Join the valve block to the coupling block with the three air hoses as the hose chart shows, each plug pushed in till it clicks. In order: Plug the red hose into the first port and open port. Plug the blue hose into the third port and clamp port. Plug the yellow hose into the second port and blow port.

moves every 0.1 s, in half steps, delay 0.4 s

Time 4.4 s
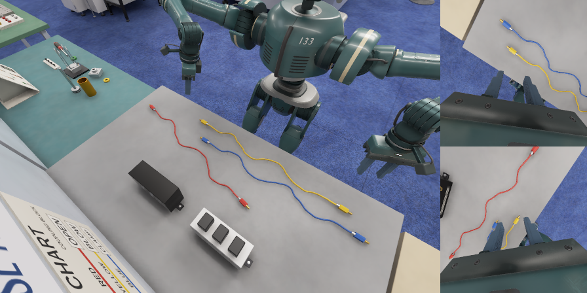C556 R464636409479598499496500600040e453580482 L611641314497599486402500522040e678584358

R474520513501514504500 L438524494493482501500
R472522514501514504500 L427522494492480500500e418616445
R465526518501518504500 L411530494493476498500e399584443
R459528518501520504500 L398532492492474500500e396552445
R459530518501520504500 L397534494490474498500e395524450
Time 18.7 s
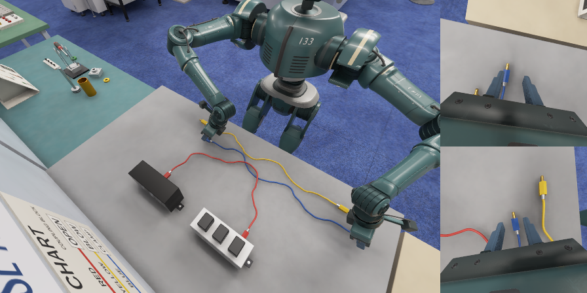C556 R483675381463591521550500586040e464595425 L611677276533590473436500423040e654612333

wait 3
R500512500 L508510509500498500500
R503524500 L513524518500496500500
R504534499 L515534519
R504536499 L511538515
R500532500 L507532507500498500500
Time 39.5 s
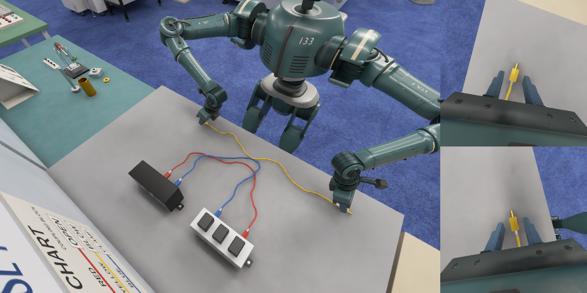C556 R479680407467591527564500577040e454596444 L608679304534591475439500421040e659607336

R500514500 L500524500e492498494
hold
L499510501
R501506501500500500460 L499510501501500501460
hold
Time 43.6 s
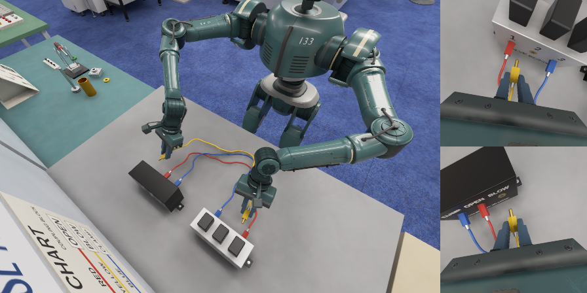C556 R444669349470591470430500571017e457596437 L517670296479591464414500551017e603607324

R496506496500496500500 L497508497
hold
R500500500
hold
hold
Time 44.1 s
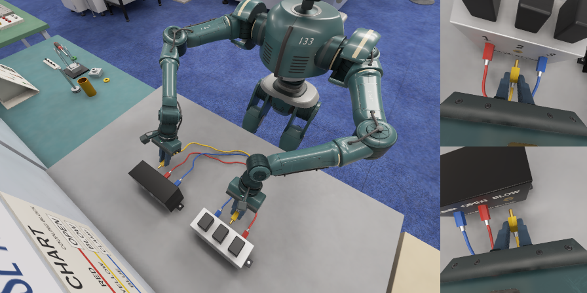C556 R442675345474591467422500562017e458600434 L512676295474591466420500561017e599610325

R496496496 L500498494
R490492492500498500500 L498496489501500499500
R486492488 L494496484501502499500
R484496485 L490498482
R483500481 L488500481
R483502478 L486502478499500501500
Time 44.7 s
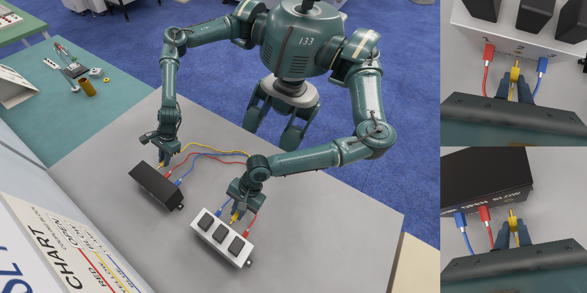C556 R441674344474591467421500562017e458600434 L512675294475591467420500560017e598610325

R480500475497500503500 L480502475497500503500
R476500470496500504500 L477500469494500503500
R476498470496500504500 L477498469494500503500
R475498469494500505500 L476498468494500505500
R480498475 L481498474
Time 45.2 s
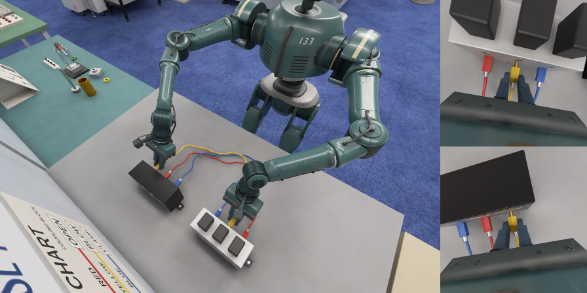C556 R438674341475591467421500561017e460602431 L509675290474591467421500561017e595610326

R481498476 L483498475
R492498491496500501500 L493498490496500504500
R501500504500500500500 L503500503500500503500
R504500507 L505500506
hold
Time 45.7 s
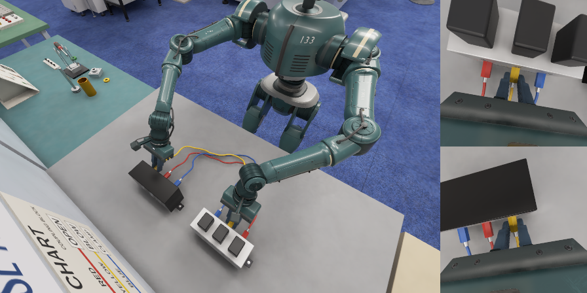C556 R436674339474591468421500561017e463604427 L508675289475591467421501561017e591611327

hold
R501500504501500499523 L504500504500500497523
hold
L500498503500500500500
hold
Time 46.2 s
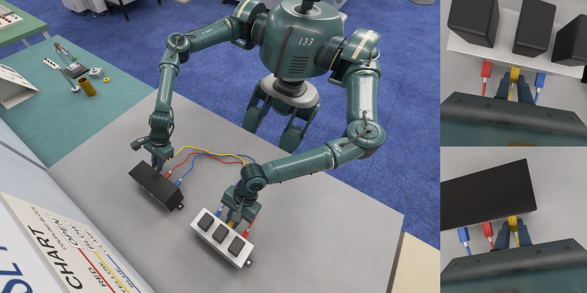C556 R436674339474591467421500561017e461603429 L508675289474591467421499561017e594611326

hold
hold
R501498501 L501498501
R504490504 L503490503
R505480509 L507478507
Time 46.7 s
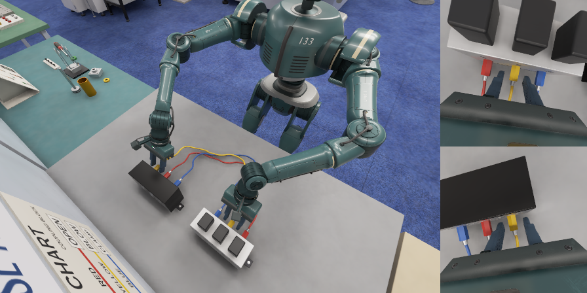C556 R437674340475591468421500561040e461603429 L508675289475591467421500561040e594611326

R512462516 L513462518
R520448528 L521448527
R529434538e481444544 L529434538
R536432548 L535430547
R543432553 L540432553
R544438555 L543438556
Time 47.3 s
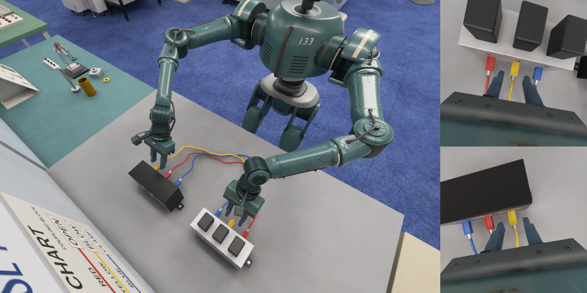C556 R439666343475591467421500561040e459597434 L511668293474591467421500561040e598607325

R541444552500502497500 L540444553501500499500
R533452546 L533452546
R524466532 L524466532
R515480519 L515480519
R508492509 L508492509
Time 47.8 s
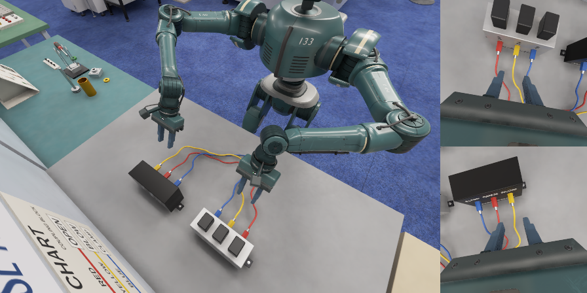C556 R450649356475591467421500561040e454585448 L521650306474591466421500561040e611598323

hold
hold
hold
hold
hold
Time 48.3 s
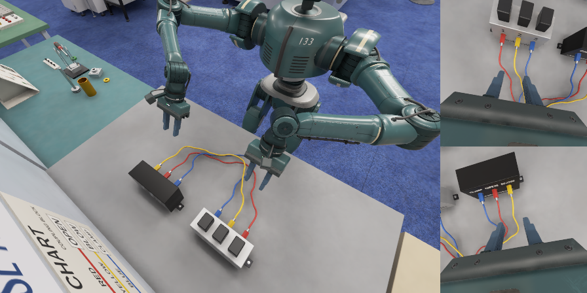C556 R454644361475591467421500561040e454582452 L525645311475591467421500561040e614596323

hold
hold
hold
hold
hold
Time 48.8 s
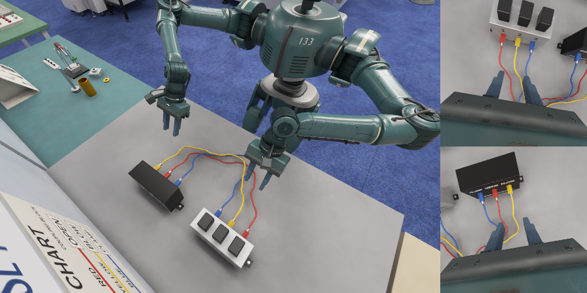C556 R454644361475591467421500561040e454582452 L525645311475591467421500561040e614596323

hold
hold
hold
hold
hold
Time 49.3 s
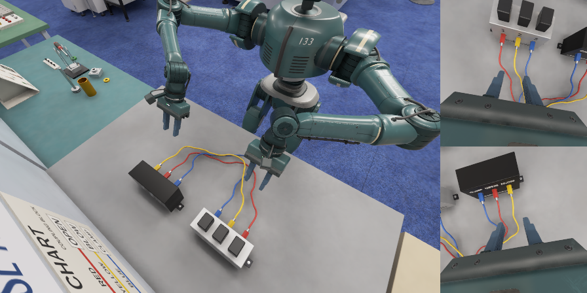C556 R454644361475591467421500561040e454582452 L525645311475591467421500561040e614596323

done
